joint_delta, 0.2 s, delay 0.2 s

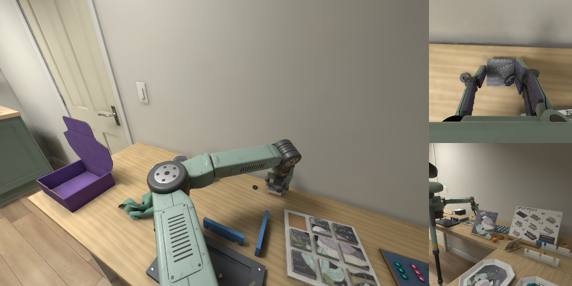R joints -57 99 86 105 100 76 -53, 820 40 40, 42 2 -90, 4 -100 0, 55. Torso joints 619. Base. Camera 237 42 527, 78 41 -47, 46 -89 0

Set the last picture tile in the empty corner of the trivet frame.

R474547439590503518407491
